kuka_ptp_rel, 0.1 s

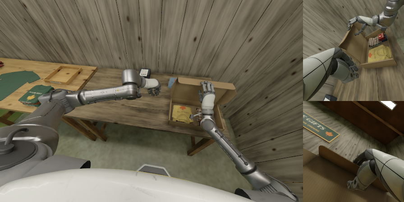R joints 6 36 -31 115 86 41 -63, 645 -237 273, 99 10 -11, 12 0 99, 49, tips 13 19 134, 25 84 136, 7 85 136, -11 84 132. L joints 45 48 -58 124 40 -54 21, 583 58 234, 21 -8 -97, -49 85 -18, 3, tips 17 -41 134, 24 -60 135, 7 -60 135, -11 -60 131. Torso joints 843. Base. Head 9 52. Camera 127 12 735, 61 9 -78, 15 -99 0

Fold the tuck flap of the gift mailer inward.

R: PTP_REL {A1 -0.10, A2 -0.08, A3 0.15, A4 -0.02, A5 0.83, A6 -0.35, A7 -0.55}
R: GRIP(33.2)
R: SET_middle({middle_x 0.1, middle_y -0.9, middle_z -0.1})
R: SET_ring({ring_x 0.0, ring_y -1.0, ring_z 0.3})
L: GRIP(2.2)
